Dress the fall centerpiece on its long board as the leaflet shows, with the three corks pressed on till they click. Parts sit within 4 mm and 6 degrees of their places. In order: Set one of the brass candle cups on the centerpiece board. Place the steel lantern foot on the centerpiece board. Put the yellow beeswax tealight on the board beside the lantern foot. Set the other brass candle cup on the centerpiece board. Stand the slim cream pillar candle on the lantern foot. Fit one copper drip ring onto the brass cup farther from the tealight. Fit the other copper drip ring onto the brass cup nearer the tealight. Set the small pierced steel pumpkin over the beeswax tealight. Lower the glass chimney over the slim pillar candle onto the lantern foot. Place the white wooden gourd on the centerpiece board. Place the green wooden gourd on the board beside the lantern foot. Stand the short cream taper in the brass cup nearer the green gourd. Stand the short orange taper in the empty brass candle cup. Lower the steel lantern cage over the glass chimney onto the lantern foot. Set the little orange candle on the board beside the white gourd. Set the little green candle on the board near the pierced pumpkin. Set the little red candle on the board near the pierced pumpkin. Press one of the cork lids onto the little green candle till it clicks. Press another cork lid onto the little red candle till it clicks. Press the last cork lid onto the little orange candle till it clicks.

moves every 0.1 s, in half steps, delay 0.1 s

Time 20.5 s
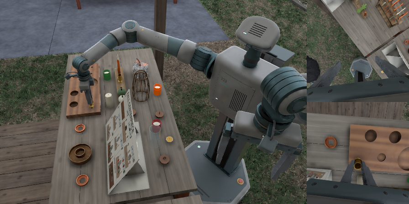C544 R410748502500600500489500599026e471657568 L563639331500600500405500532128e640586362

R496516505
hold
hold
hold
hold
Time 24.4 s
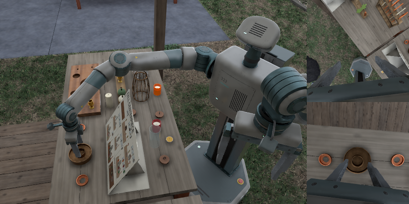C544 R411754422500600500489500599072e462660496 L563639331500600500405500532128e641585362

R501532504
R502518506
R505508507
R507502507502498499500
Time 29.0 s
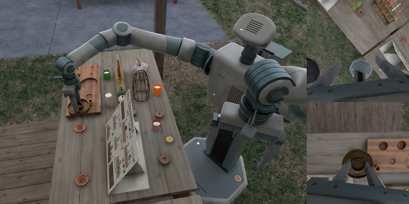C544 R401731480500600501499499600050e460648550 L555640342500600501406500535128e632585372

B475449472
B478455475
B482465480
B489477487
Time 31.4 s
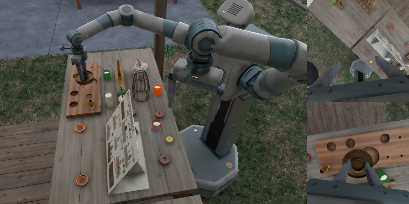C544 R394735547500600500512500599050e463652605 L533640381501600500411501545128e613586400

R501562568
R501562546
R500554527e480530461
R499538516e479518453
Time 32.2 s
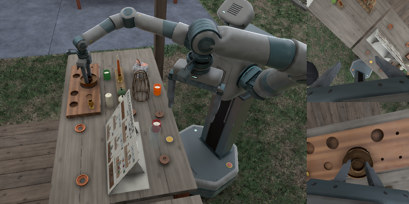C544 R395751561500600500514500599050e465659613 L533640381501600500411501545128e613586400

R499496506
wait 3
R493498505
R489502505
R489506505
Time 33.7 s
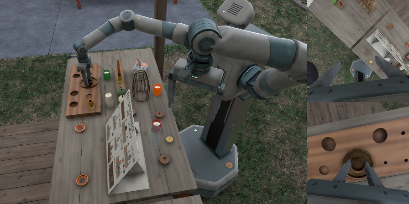C544 R394759561500600500515500599050e464662610 L533640381501600500411501545128e613586400

hold
hold
R502498503
hold
hold
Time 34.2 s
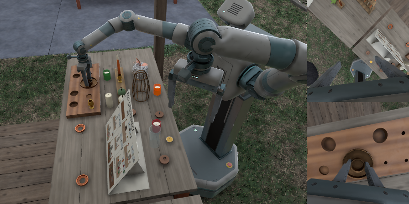C544 R394759561500600500515500599050e464662610 L533640381501600500411501545128e613586400

hold
R500498503500500500518
hold
hold
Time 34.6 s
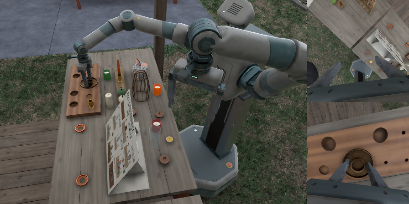C544 R394759561499600500515500599068e464662611 L533640381501600500411501545128e613586400

hold
hold
R497480507
R496456508
R507422503
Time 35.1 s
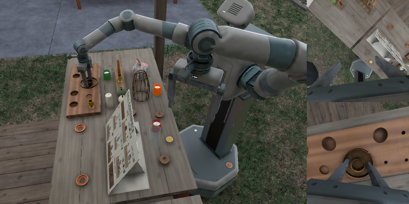C544 R394758561499600500514500599068e464662611 L533640381501600500411501545128e613586400

R521396495
R546386482500498500500
R568390472
R587404461499496498500e503458493
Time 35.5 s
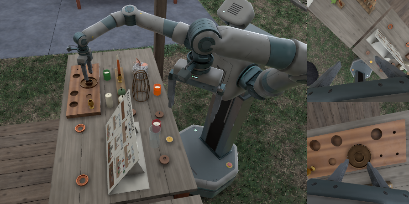C544 R399742558499600500514500599068e466656615 L533640381501600500411501545128e613586400

R598418455500496497500e499466488
R608432451500494497500e495468479
R612442448500494497500
R616448446500494497500
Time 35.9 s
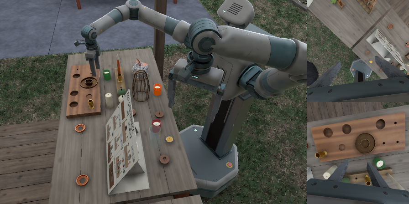C544 R416728550499600500511500599068e471650622 L533640381501600500411501545128e613586400

R616454443500494497497
R617460440
R617466437499494498500e465466427
R617472433e461460413
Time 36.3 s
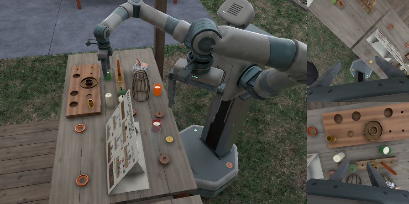C544 R436721539498600501508500600065e473647625 L533640381501600500411501545128e613586400

R617476430498494497497
R615480427499494496500
R612484423499494496500
R610488420499494496500e445456348
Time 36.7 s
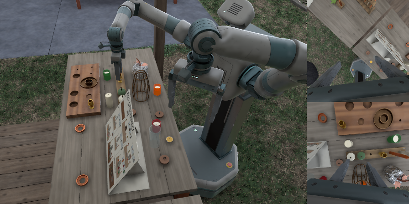C544 R455718526498600500504500600062e472642620 L533640381501600500411501545128e613586400

R608492417499494498500e445456335
R606494414499494498500e448456319
R606500411499494498496e451462305
R602504409e456470291
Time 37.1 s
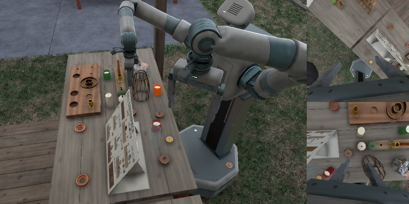C544 R474717511498600500501500600062e467635607 L533640381501600500411501545128e613586400

R598508407499494496500e462478280
R595514402498494497500e471486271
R594518400498494497500e481496264
R591524400498494497500e492510259
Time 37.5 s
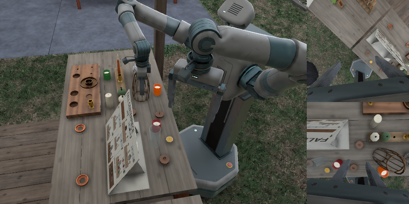C544 R490719494499600501498499600058e464628586 L533640381501600500411501545128e613586400

R587526397499494498500e500522260
R584534397499494498500e512534259
R581540396e522546264
R578546399498496497500e531560273
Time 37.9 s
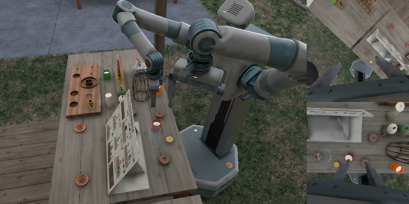C544 R505725476499600501494499600058e463626559 L533640381501600500411501545128e613586400

R575552401498496497500e540572282
R570564404499494498500e545588290
R564574411e554598298
R557584421497496500500e555608317
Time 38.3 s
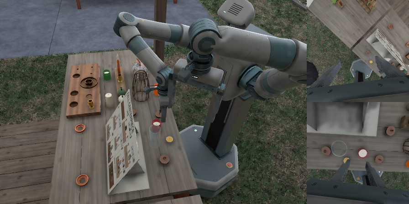C544 R518735459500600501491499600058e467630534 L533640381501600500411501545128e613586400

R546588436497496500500
R532586455
R519576475
R509556489
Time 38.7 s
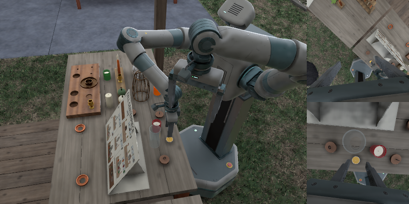C544 R525750448500600501489499599058e472639516 L533640381501600500411501545128e613586400

R503536498
hold
R500504503
hold
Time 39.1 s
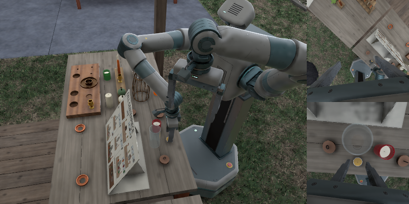C544 R526757446500600500489500599058e473645512 L533640381501600500411501545128e613586400

hold
hold
R501516504
R503534505
R505540507
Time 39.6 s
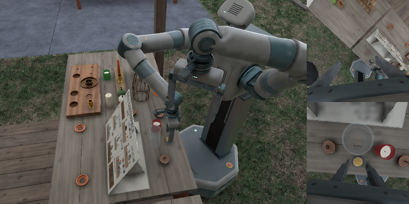C544 R526757446500600500489500599058e473646512 L533640381501600500411501545128e613586400

R502532506
R499518506
R498508504
hold
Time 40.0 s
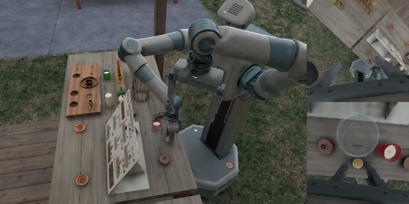C544 R527764446500600500489500599058e473650510 L533640381501600500411501545128e613586400

hold
hold
R499498506500500500460
R499496506500500500460
R499496506500500500460
